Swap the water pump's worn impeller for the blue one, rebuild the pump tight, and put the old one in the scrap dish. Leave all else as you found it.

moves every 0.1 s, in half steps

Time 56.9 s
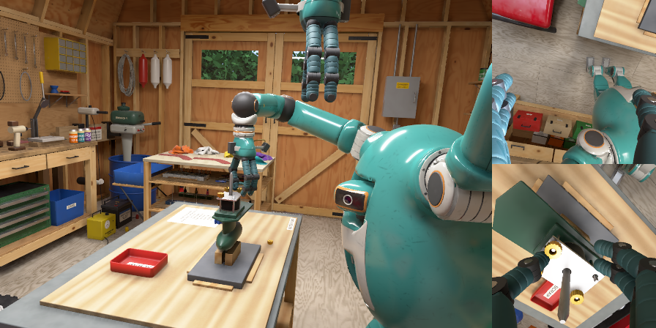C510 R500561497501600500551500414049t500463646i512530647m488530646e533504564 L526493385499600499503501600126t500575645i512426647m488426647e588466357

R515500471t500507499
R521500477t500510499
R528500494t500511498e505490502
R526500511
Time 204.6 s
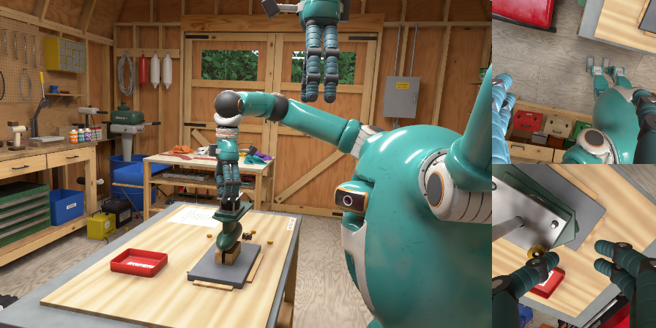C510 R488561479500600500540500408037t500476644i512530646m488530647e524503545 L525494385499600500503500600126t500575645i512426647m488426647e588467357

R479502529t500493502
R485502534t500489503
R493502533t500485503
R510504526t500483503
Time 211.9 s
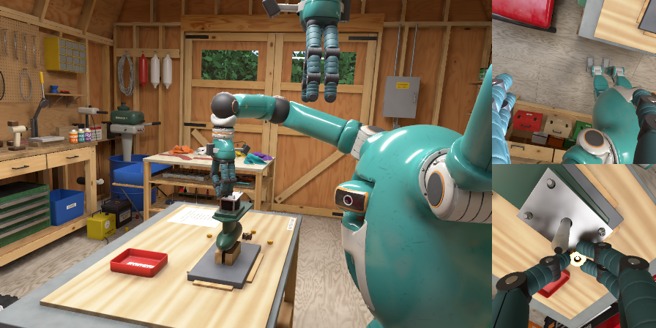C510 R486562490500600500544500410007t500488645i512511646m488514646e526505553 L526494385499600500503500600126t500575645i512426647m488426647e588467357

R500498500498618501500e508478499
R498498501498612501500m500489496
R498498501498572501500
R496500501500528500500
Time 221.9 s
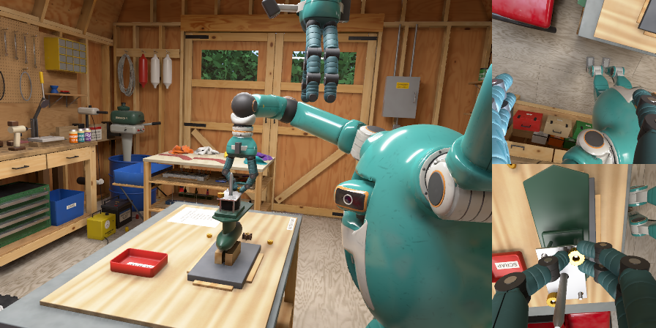C510 R498562504500600500595500467007t500487645i512511647m488511647e536505569 L526494385499600500503501600126t500575645i512426647m488426647e588466357

R498502501499586498500
R498502501499598498500
R500500500499594498500
R497500499500558500500
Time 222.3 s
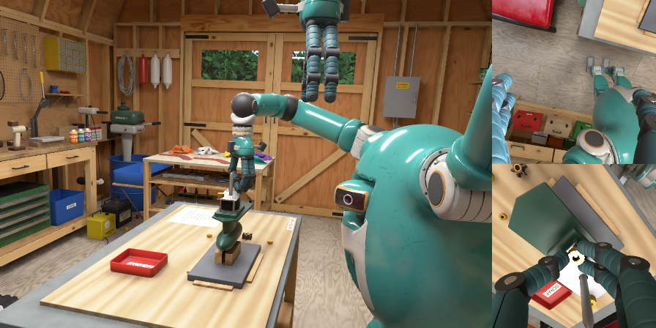C510 R498562504500600500554500416007t500487645i512511647m488511647e536503569 L526494385499600500503501600126t500575645i512426647m488426647e588466357

R497502499500520500500
hold
hold
R498500501500496500500t500505498i500496499m500495498
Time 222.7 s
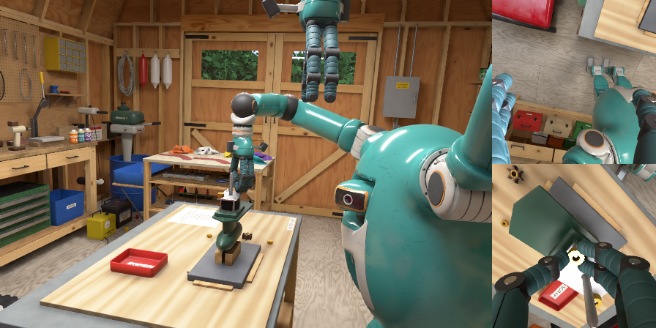C510 R498562504500600500551500414007t500487645i512511647m488511647e536503568 L526494385499600500503501600126t500575645i512426647m488426647e588466357

R497500503500494500500t500500501i500499500m500499500
R498500501t500498500i500501500m500501500
R501500497t500497500i500502500m500502500e501492497
R502500495t500496499i500503499m500504499
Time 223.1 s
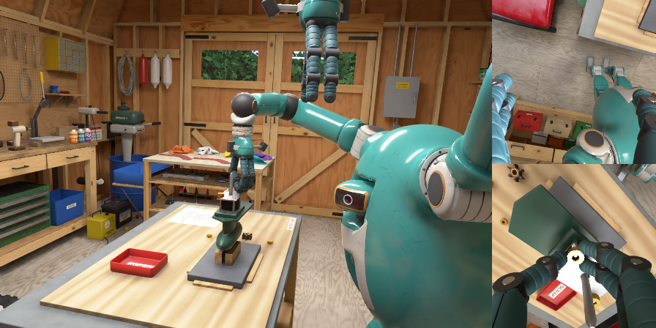C510 R498561504500600500552500415012t500484645i512514647m488513647e537502568 L525494385499600500503501600126t500575645i512426647m488426647e588466357

R503500492500500500500t500492500i500509500m500509500
R503500492500502500500t500485500i500516500m500516500
R503498492t500487500m500514500
R504498494500502500500t500492500
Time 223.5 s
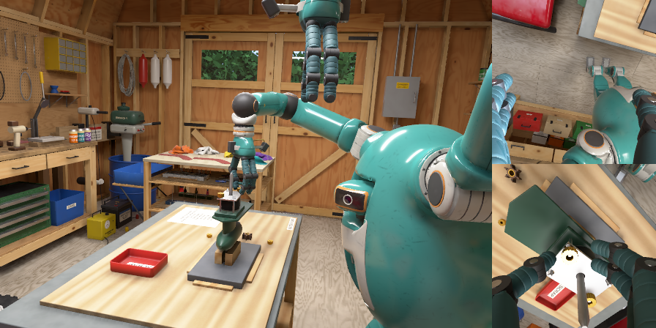C510 R499561502500600500551500414041t500470645i512528647m488528647e536502568 L525494385499600500503501600126t500575645i512426647m488426647e588466357

R504498494
R507500491
R511500489
R518500491
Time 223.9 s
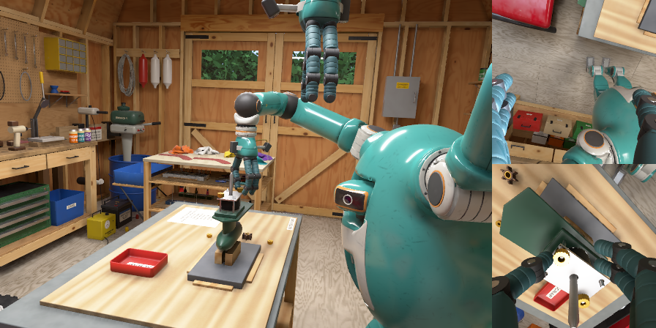C510 R501561500500600500551500414045t500468646i512530647m488530647e536501567 L525494385499600500503500600126t500575645i512426647m488426647e588466357

R523500493
R525500486t500502500
R524500478t500504500
R517500472t500506499
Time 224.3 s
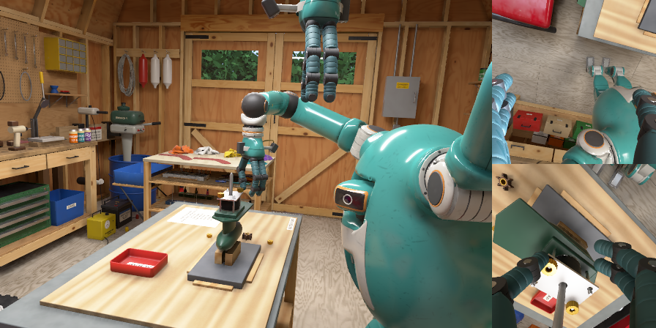C510 R506561498500600500551500414050t500463646i512530647m488530647e536500567 L526494386499600499503501600126t500575645i512426647m488426647e588466357

R508500471t500509499
R491500476
R477500485
R469500497
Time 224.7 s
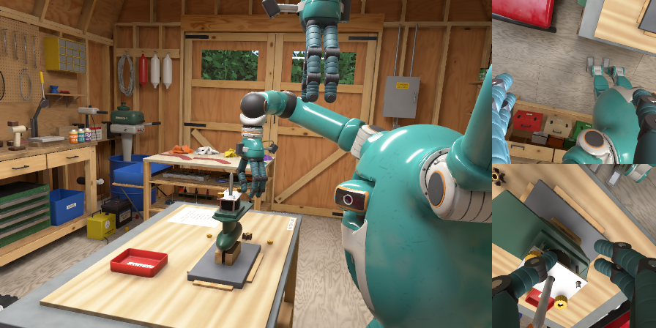C510 R504561494500600500551500414040t500473645i512530647m488530647e534500563 L526494385499600500503500600126t500575645i512426647m488426647e588466357

R469500508t500499500
R472500517t500496500
R478502526t500493501
R484502530t500489502
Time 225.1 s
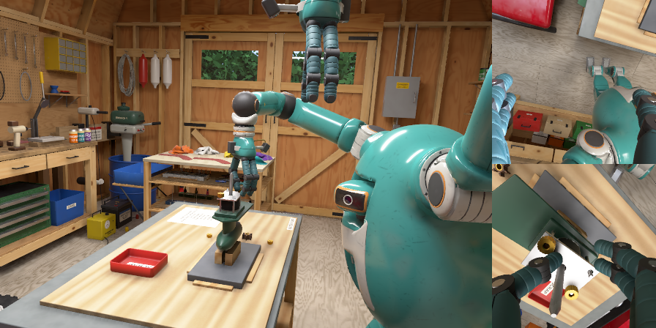C510 R499561496500600499551500414034t500479643i512530647m488530647e533501563 L525494385499600500503500600126t500575645i512426647m488426647e588466357

R493502531t500487503
R507504523t500487503
R520504512t500493501
R526500501t500501500
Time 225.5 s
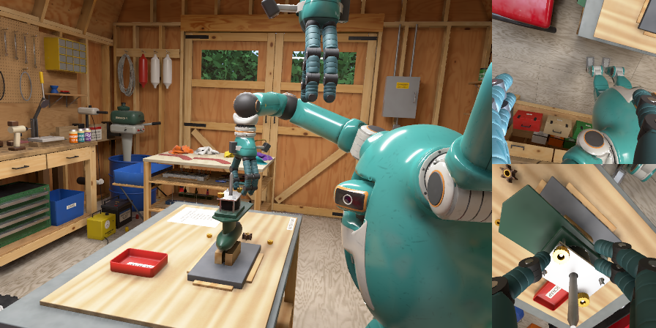C510 R501561500500600500551500414048t500465646i512530647m488530647e535502566 L525494385499600500503501600126t500575645i512426647m488426647e588466357

R528500496
R525500488
R523500481t500505499
R515500473t500507499
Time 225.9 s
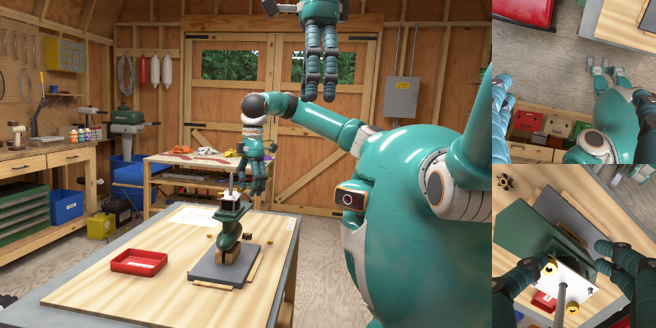C510 R506561498500600500551500414050t500463646i512530647m488530647e536501567 L525494386499600499503501600126t500575645i512426647m488426647e588466357

R508500471t500509499
R493500475t500509499
R477500485t500506499
R468500495
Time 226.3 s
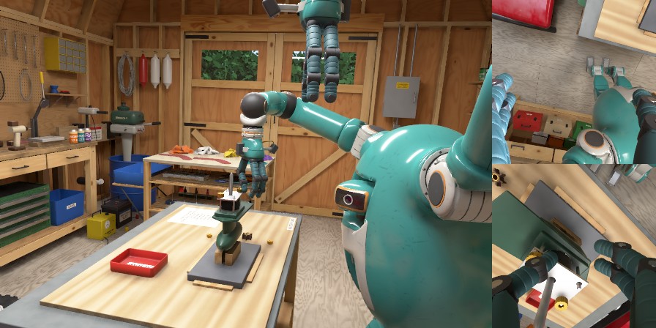C510 R504561494500600500551500414039t500474645i512530647m488530647e534501564 L526494385499600500503500600126t500575645i512426647m488426647e588466357

R468500506t500499500
R472500517t500496501
R477502524t500493501
R483502528t500489502
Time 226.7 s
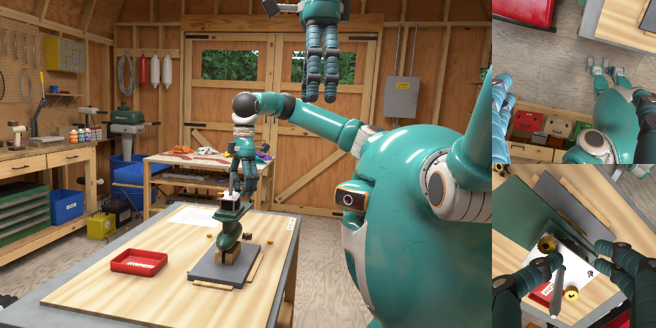C510 R499561496500600499551500414034t500479643i512530647m488530647e533502563 L525494385499600500503500600126t500575645i512426647m488426647e588466357

R493502531t500486503
R504504528t500486503
R512502521
R510500509t500500499
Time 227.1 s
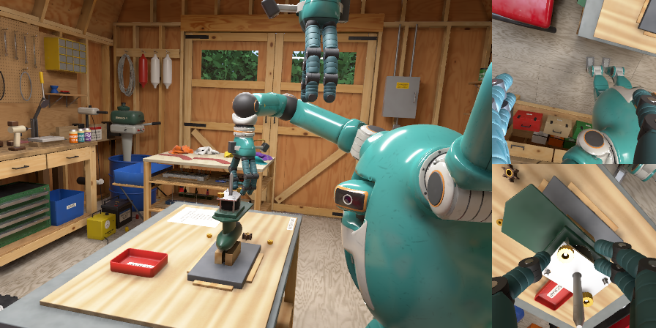C510 R500561501500600500551500414048t500465646i512530647m488530647e535502567 L525494385499600500503501600126t500575645i512426647m488426647e588466357

Rt500503500
R500500500t500504500
hold
hold
hold
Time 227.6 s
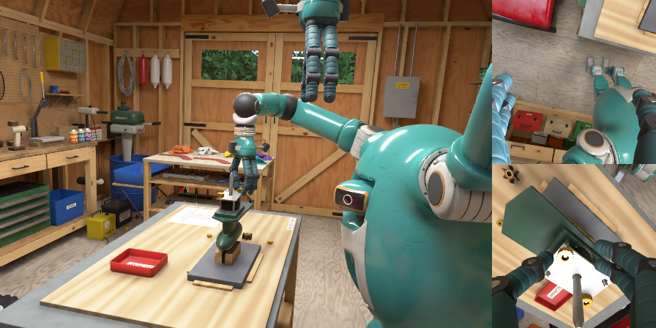C510 R500561501500600500551500414044t500469646i512530647m488530647e536502567 L525494385499600500503500600126t500575645i512426647m488426647e588466357

R515500494e505490502
R531500490
R532500483
R525500475t500502499
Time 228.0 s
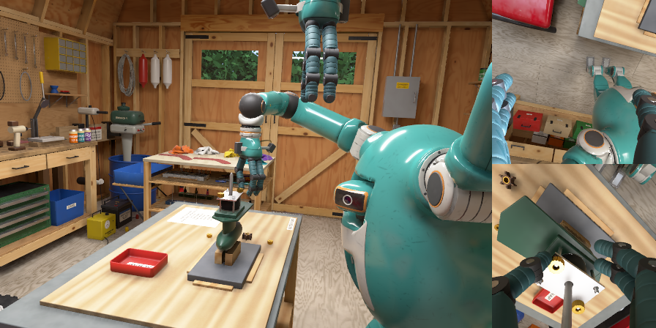C510 R505561500500600500551500414047t500466646i512530647m488530647e537501568 L525494385499600499503501600126t500575645i512426647m488426647e588467357

R515500473
R506500472t500505499
R491500478t500505499
R478498487t500504499
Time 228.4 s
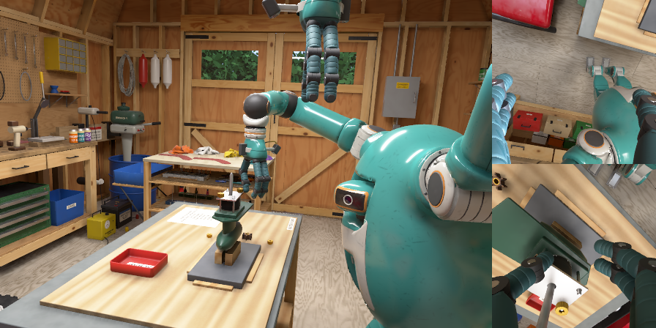C510 R507562495500600500551500414043t500470645i512530647m488530647e534500564 L526494385499600500503500600126t500575645i512426647m488426647e588466357

R470500499
R468500506
R470502516t500495502
R475502525t500491503
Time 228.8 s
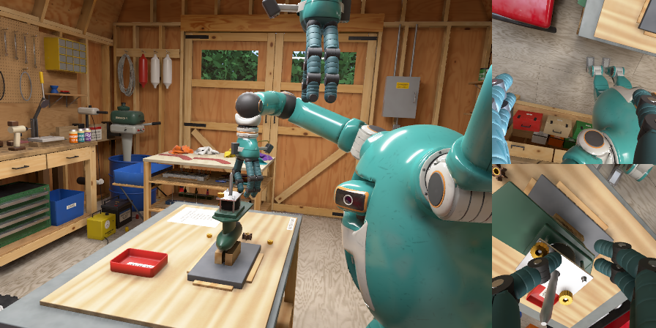C510 R501561495500600500551499414033t500480643i512530647m488530647e533501563 L526494385499600500503500600126t500575645i512426647m488426647e588466357

R480502531501502502500t500487503
R490502534t500483504
R506506528t500482504
R520506514t500488502
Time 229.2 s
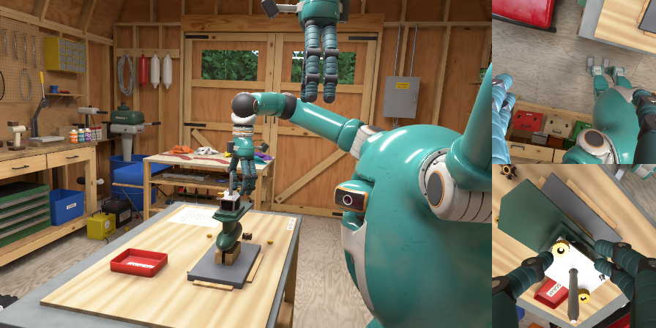C510 R499562500500600500551500414047t500466646i512530647m488530647e535502566 L525494385499600500503501600126t500575645i512426647m488426647e588467357

R526500501t500500499
R528500496t500505499
R525500488t500506499
R521500481
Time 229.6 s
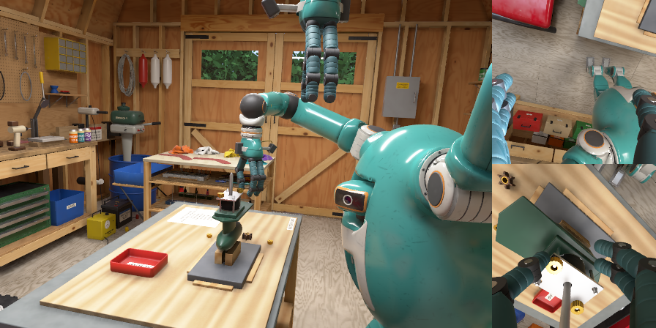C510 R505562500500600500550500414048t500465646i512530647m488530647e537501568 L525494385499600500503500600126t500575645i512426647m488426647e588467357

R514500475t500506499
R507500474
R491500478t500506499
R478500487
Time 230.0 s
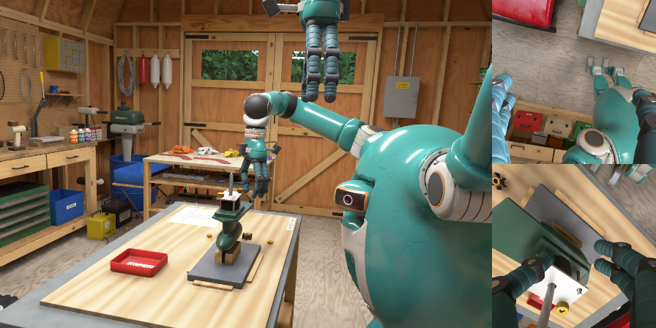C510 R506562495500600500550500414043t500470645i512530647m488530647e534501565 L526494385499600500503500600126t500575645i512426647m488426647e588466357

R471500498t500499500
R469500508
R470502518t500494502
R474502527t500491502
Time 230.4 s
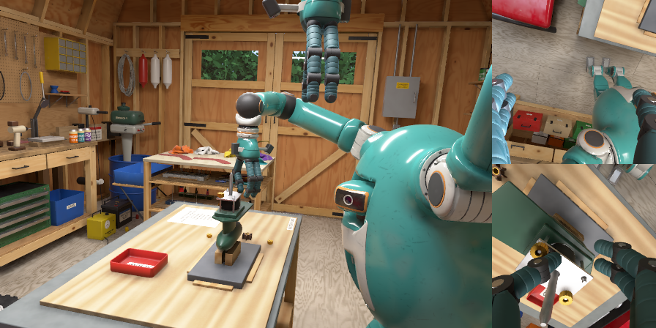C510 R501561495500600499551500414034t500479643i512530647m488530647e533502563 L526494385499600500503500600126t500575645i512426647m488426647e588466357

R480502531t500486503
R491502533t500483504
R508506527t500482504
R520504514t500491501
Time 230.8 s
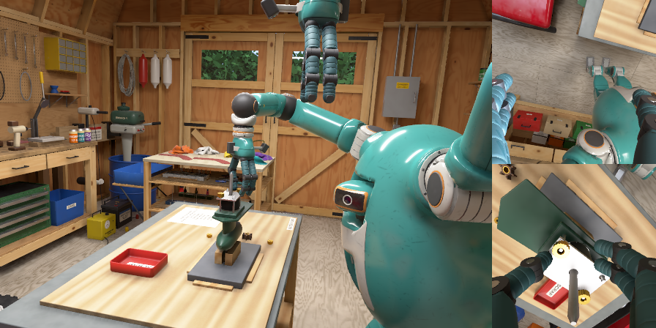C510 R499562500500600500551500414048t500465647i512530647m488530647e535502566 L525494385499600500503501600126t500575645i512426647m488426647e588467357

R529500502t500502499
R533500496t500506499e512488508
R529500491t500506499
R521500483
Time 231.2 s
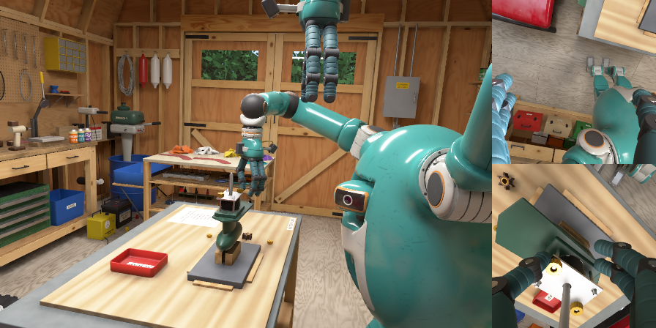C510 R505562500499600500550500414046t500466646i512530647m488530647e537501568 L525494385499600500503500600126t500575645i512426647m488426647e588467357

R515500477t500504500
R506500476t500503500
R490500480t500501500
R475500486
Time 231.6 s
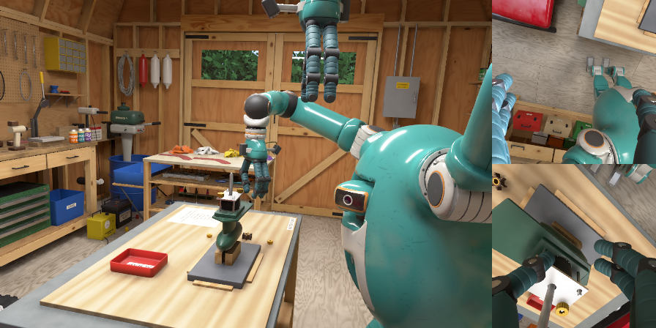C510 R507562495500600500550500414043t500470646i512530647m488530647e535500565 L525494385499600500503500600126t500575645i512426647m488426647e588467357

R468500495t500499500
R464500505
R466502517t500494501
R471502526t500491502
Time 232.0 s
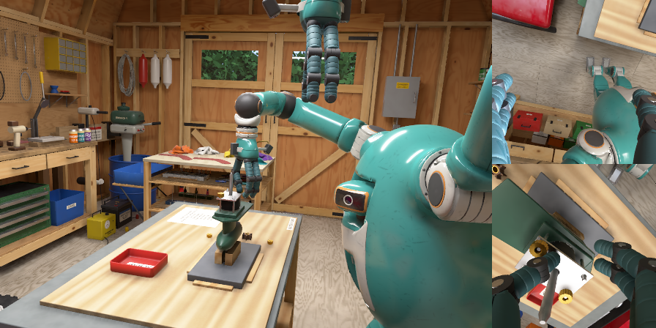C510 R500562494500600500551500414037t500476644i512530647m488530647e533501563 L526494385499600500503500600126t500575645i512426647m488426647e588467357

R482502531t500489502
R494502530t500489502
R507500525t500495500
R515500518t500501500
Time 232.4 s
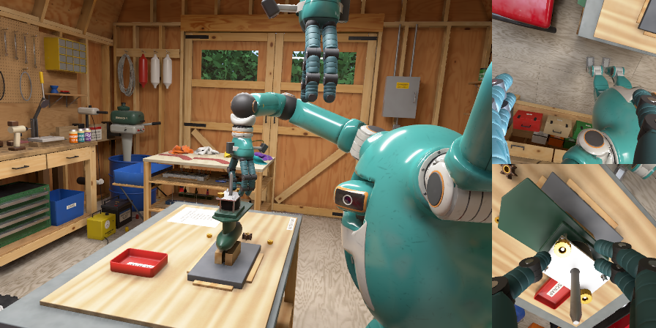C510 R499562500500600500550500414048t500465646i512530647m488530647e535502566 L525494385499600500503501600126t500575645i512426647m488426647e588467357

R512500510t500503500
Rt500503500
hold
hold
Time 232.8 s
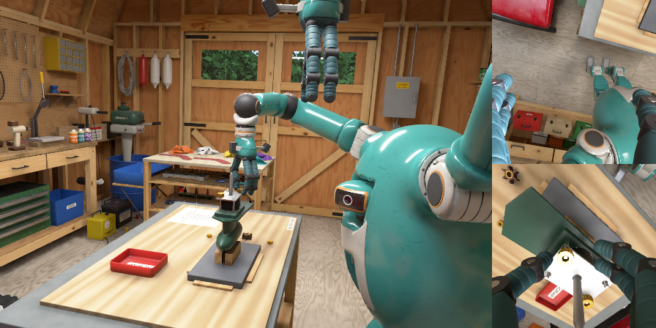C510 R500562502500600500550500414045t500468646i512530647m488530647e536502568 L525494385499600500503500600126t500575645i512426647m488426647e588467357

R496502506500498500500t500505500i500495500m500495500
R494502511t500513500i500488500m500488500
R495502510501498497500t500504499i500497499m500497499
R496500506t500503500i500497500m500498500
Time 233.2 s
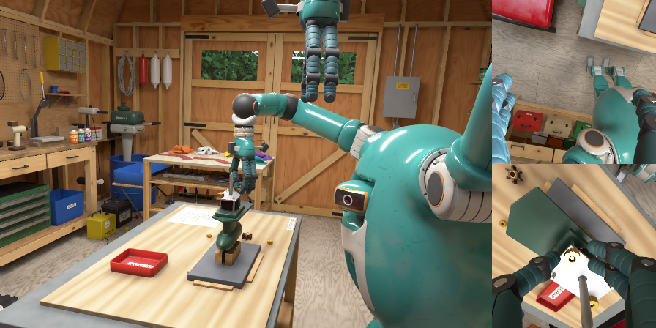C510 R499562503501600500552500414031t500476646i512523647m488523646e536502568 L525494385499600500503501600126t500575645i512426647m488426647e588467357

R495500504500498500500t500502500i500499500m500499500
R498500505t500507498i500495499m500495499
R500500504500496500500t500504500i500497500m500497500
R499500503500494500500t500501500i500499500m500499500
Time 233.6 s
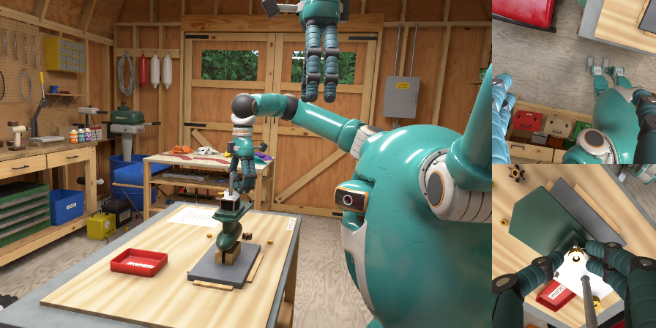C510 R499562504501600500554500416023t500480645i512520646m488521646e537502569 L525494385499600500503500600126t500575645i512426647m488426647e588467357

R498500501500488500500t500504499i500497499m500497499
R498500501500476500500t500501500i500498500m500497500
R500500500500442500500t500502500i500498500m500499500
R500502500501408502500t500506498i500496499m500496499
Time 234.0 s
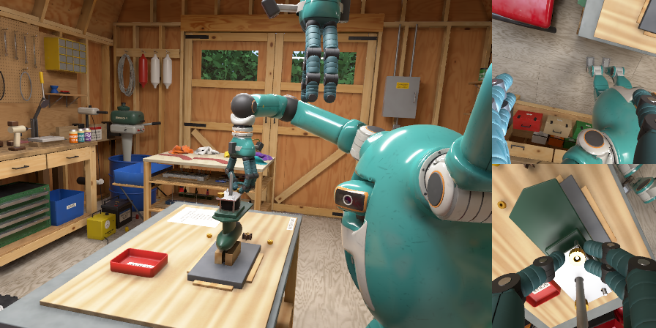C510 R498562504501600500578499437019t500482645i512518646m488519646e536504569 L525494385499600500503500600126t500575645i512426647m488426647e588467357

R499502498501392502500t500501500i500499500m500500501e497508499
R499500498501390502500t500498501m500500501
R499498498501390502500t500496502i500501501
R499502498502396499500
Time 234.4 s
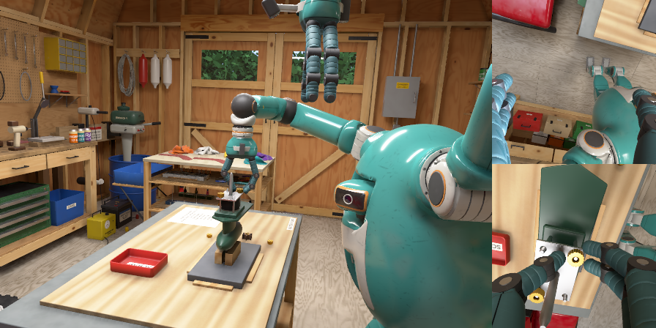C510 R498562504500600500599500513019t500482646i512518646m488518647e536506569 L525494385499600500503500600126t500575645i512426647m488426647e588466357

R499500498500436500500t500499500
R500500500500476500500
hold
hold
